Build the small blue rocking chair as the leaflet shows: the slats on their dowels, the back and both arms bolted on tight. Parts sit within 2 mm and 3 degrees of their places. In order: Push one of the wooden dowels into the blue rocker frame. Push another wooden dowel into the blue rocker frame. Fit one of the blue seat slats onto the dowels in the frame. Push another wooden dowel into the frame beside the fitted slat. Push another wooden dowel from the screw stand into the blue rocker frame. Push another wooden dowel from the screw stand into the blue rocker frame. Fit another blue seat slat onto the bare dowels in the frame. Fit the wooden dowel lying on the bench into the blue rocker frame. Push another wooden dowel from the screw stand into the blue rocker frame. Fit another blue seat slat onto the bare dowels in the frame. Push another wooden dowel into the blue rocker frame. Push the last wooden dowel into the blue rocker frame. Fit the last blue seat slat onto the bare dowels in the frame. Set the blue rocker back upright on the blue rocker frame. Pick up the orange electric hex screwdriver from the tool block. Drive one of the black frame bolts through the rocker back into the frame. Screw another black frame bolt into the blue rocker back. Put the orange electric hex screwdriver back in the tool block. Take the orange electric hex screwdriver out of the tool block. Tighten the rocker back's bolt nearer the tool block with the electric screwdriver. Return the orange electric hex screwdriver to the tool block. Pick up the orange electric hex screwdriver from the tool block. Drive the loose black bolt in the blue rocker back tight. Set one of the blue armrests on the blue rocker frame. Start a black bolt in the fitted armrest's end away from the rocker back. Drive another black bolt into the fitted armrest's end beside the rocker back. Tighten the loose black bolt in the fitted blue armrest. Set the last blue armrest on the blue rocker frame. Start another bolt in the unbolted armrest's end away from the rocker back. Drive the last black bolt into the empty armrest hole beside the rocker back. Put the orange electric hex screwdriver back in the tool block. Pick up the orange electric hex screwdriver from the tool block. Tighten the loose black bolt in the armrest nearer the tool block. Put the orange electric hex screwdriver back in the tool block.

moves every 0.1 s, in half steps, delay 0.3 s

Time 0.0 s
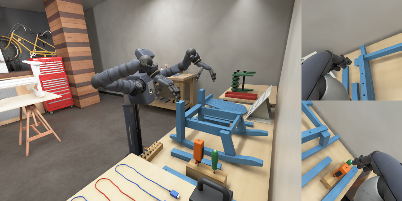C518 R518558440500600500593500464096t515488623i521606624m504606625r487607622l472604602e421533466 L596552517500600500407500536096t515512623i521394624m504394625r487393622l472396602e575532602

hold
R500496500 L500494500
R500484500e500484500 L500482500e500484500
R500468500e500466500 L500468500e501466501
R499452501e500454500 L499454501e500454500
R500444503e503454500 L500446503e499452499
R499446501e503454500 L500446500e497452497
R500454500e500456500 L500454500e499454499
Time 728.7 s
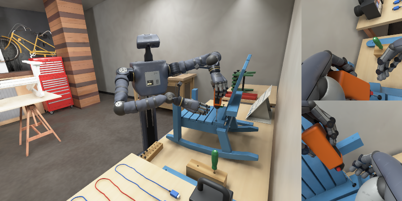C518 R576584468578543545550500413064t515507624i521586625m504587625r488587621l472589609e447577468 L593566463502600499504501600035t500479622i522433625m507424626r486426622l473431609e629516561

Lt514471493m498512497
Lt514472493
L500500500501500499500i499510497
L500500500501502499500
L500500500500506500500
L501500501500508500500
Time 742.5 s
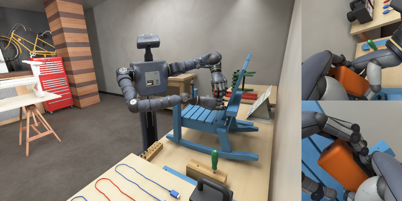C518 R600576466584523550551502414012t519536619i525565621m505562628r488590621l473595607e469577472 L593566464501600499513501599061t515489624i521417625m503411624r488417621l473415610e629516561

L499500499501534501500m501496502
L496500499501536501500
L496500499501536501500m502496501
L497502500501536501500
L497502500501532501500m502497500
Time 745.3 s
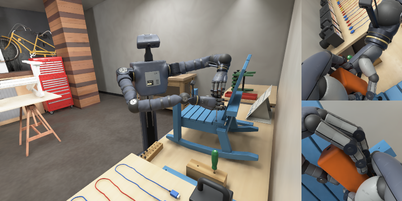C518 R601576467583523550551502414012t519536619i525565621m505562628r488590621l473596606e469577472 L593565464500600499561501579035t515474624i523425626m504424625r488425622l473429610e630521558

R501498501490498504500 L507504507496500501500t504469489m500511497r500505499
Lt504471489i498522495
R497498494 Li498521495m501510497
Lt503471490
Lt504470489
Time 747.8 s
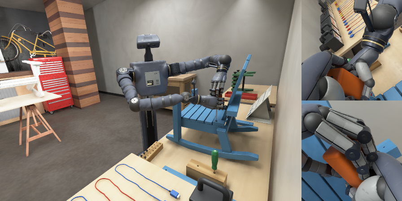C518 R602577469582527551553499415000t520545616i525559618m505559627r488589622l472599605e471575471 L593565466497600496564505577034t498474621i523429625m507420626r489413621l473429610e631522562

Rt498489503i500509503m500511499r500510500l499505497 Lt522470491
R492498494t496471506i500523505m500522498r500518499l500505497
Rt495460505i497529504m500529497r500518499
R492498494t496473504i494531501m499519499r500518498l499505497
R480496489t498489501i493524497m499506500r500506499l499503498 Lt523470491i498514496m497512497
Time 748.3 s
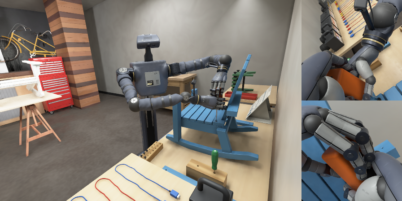C518 R601576468582528550553499415025t519532620i526573623m505571626r488593622l473601604e470574471 L594565466497600496564505577034t498474621i523430625m507421626r489413621l473429610e631522562

R469492480i495513497e469488483 Lt524471492
R463490475i499499500m500497501r500501500l499502499 Lt524472492i498513496r500505500
R462490476i502487502r500497501 Li497512497
R460490477i503484503r500494501 Lm497511498
R460488477i502487501r500493501l500499500 Lt525472492
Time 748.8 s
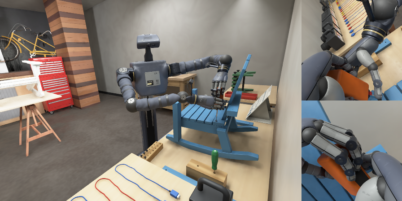C518 R595574464583528549552498414076t515507624i518606623m504588625r488610621l473602603e464573468 L594565466497600496563505578034t497475622i523431625m506421625r488414621l473429610e631522562

R462490476i501492501r500493500l500497502
R463490477i500496500r500493500l500496502
R465490479r500493500l500496502
R473492484r500493500l500495503
R486496492r500493500l500496502
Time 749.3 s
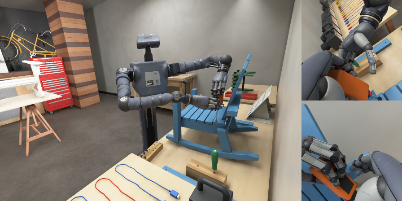C518 R585572458583528549552498414065t515507624i521587625m504587625r488600622l472602604e454569464 L594565466497600496563505577034t497475622i522431625m506422625r488414622l473429610e631522562

Rr500493500l500496502
Rr500494500l500495502 Lt526472492
Rl500493503
hold
hold
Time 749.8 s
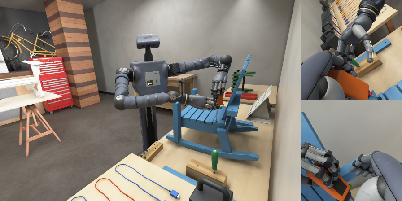C518 R581571456582528549552498414065t515507624i521587625m504587625r488589622l472595607e450567463 L594565466497600496563505578035t501476622i522430625m505422626r488415622l473429610e631522562

hold
Lt530471492i498509497
Lt531472493i499504499r501504500
Lt497494499i500505499m500508498r500503500
Lt493509506i501501501m501502501
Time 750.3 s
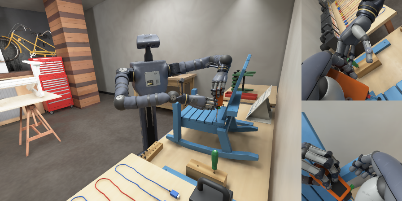C518 R581571456582528549552498414065t515507624i521587625m504587625r488588622l472589609e450567463 L594565466497600496563505578010t518459619i520441622m504428624r488417622l472428610e631522562

Lt492517508i501498502m500500502r499501500
L497502503500498497500t494514506m500500501
L496504501500500494500t495512503i500494501r500501500
L493504499499500493500t496514503i500493501m500500501r500512500
L489502500497500494500t496514502m500499501
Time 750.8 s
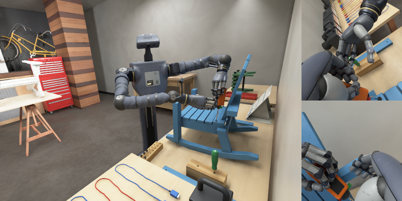C518 R581570456582528549552498414065t515507624i521587625m504587625r488588622l472589609e450567463 L594565466498600496561505579012t518463622i521439625m504432625r488420622l473429610e631522562

L489500503497500494500t497512502
L490500504499500493500t499503500
L489500503t501497500
L490500501499500496500
L493500501499500496500
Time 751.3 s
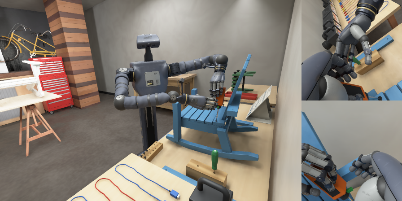C518 R582571456582528549552498414065t515507624i521587625m504587625r488588622l472589609e450567463 L592566467504600494561502579032t514479625i521432625m504432626r488431622l473429610e631521562

hold
hold
hold
Lt500504500i500496500m500496500r500496500l500496500
Lt500512500i500487500m500488500r500488500l500489500
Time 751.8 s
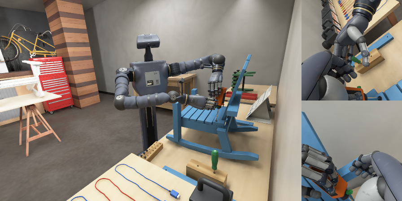C518 R582571456582528549552498414065t515507624i521587625m504587625r488588622l472589609e450567463 L590566467507600493561501579028t515475625i521432625m504432626r488431622l473429610e630520562

Lt500512500m500488500r500488500
Ll500492499
hold
hold
Ll500499500
hold
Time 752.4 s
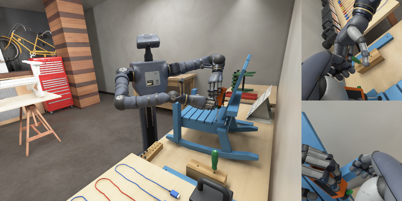C518 R582571456582528549552498414065t515507624i521587625m504587625r488588622l472589609e450567463 L590566467506600493561501579052t515487625i521420625m504419626r488419622l473417609e630520562

hold
hold
L499480499
L497462500
L497452500
L496454501
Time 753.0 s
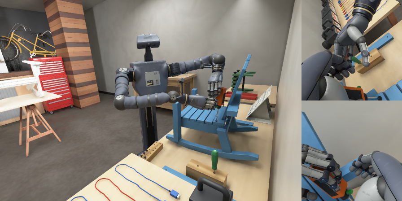C518 R582571456582528549552498414065t515507624i521587625m504587625r488588622l472589609e450567463 L590564467506600494561501579053t515487625i521419625m504419626r488419622l472416609e630520562

L496452499e494480494
L496454499e494478497
L500466497501492501500
L503480497503482503500
L507490496503472503500
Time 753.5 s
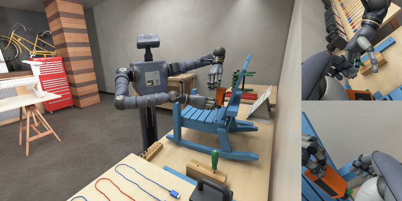C518 R582571456582528549552498414065t515507624i521587625m504587625r488588622l472589609e450567463 L590552467506600493561501579053t515487625i521419625m504419626r488419622l472416609e629515561

L508496494501466504500
L510498493501462504500
L511500494501462504500
L510498493501462504500e496484501
L510498493501462504500
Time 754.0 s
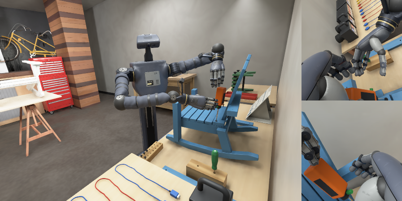C518 R582571456582528549552498414065t515507624i521587625m504587625r488588622l472589609e450567463 L591549465504600497539501592053t515487625i521419625m504419626r488419622l473416609e629513562

L510498493503462503500
L511500494504462504500
L510498493501462504500
L510498493501462504500
L510498493501462504500
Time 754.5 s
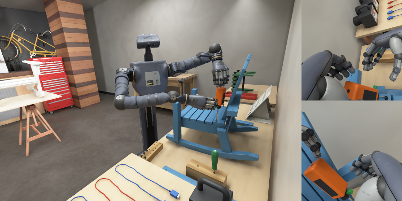C518 R582571456582528549552498414065t515507624i521587625m504587625r488588622l472589609e450567463 L594549464501600500505500600053t515487625i521419625m504419626r488419622l473416609e627510561

L511500494503460503500e490480490
L511500494503460503500e489478489
L508498494503462506500e489480486
L510498493503462506500
L511498494503464503500
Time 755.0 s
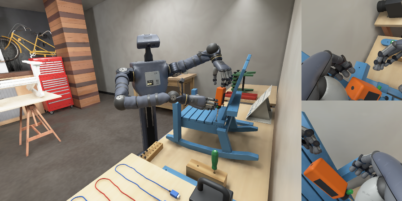C518 R582571456582528549552498414065t515507624i521587625m504587625r488588622l472589609e450567463 L597549462497600501469498595053t515487625i521419625m504419626r488419622l473416609e625506558

L508500494503470503500
L506500497501476501500
hold
L500498500500496500500
hold
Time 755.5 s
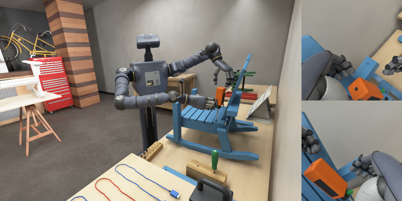C518 R582571456582528549552498414065t515507624i521587625m504587625r488588622l472589609e450567463 L599548461493600502443494582053t515487625i521419625m504419626r488419622l473416609e623502554

hold
L496508501500492500500
L493518501500486500500
L493526501500488500500
L496532501
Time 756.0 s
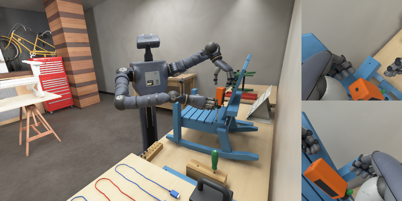C518 R582571456582528549552498414065t515507624i521587625m504587625r488588622l472589609e450567463 L599549461492600502439494579053t515487625i521419625m504419626r488419622l473416609e622502553

L496534501
L499534501e501504499
L499534501
L496534501
L496534501
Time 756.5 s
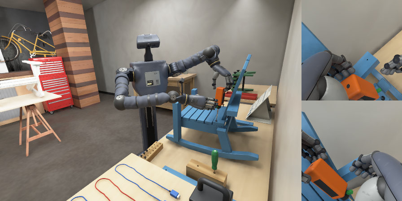C518 R582571456582528549552498414065t515507624i521587625m504587625r488588622l472589609e450567463 L598557461492600501435494576053t515487625i521419625m504419626r488419622l473416609e623503552

L497530500
L500520500
hold
hold
hold
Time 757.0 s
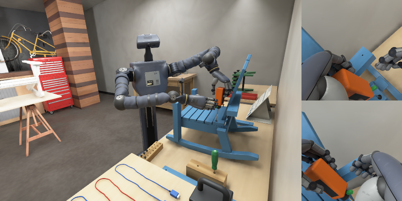C518 R582571456582528549552498414065t515507624i521587625m504587625r488588622l472589609e450567463 L597565461492600501435494576053t515487625i521419625m504419626r488419622l473416609e623506551

hold
Lt500496500i500504500m500505500r500504500l500505500
Lt500488500i500512500m500513500r500512500l500512500
Li500512500r500512500l500512500
Lt501494499i500503499m500501499r500506500l500505500
Lt502481495i499506498m500501498r500502499
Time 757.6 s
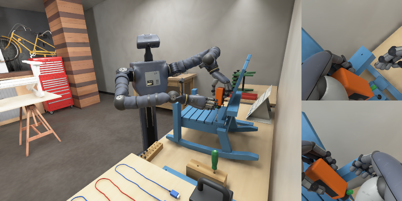C518 R582571456582528549552498414065t515507624i521587625m504587625r488588622l472589609e450567463 L597565461492600501435494576045t515484625i521424626m504424626r488423622l472422609e623506551

Lt503464487i499514496m500505497r500502499
Lt504457482i499522494m500511496r500506498
Lt503460483i500523493
Lt502459482i500528492m501516496l500504500
hold
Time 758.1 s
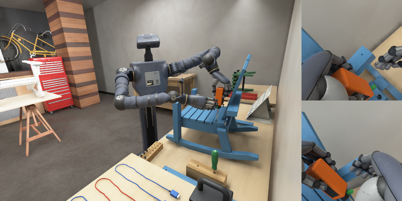C518 R582571456582528549552498414065t515507624i521587625m504587625r488588622l472589609e450567463 L597565461492600501435494576036t517477624i520426625m504426625r487428622l472427609e623506551

Lt501460483i500526492m501515496r501506499
Lt501463485i499524493m500513496
Lt500466488i499520495m500512497r501505499
L499498501t499470490i499518496m500511497
Lt498472491m501510497
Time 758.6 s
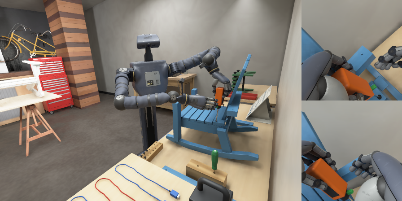C518 R582571456582528549552498414065t515507624i521587625m504587625r488588622l472589609e450567463 L598565461492600501435494576036t517477624i521426625m504427625r487428622l472431609e623506551

Lt498474492i500518496m501509497r500504499
L500496500t498475492i500516496
hold
hold
L496498501500500497500t500471491i500517496r501504499
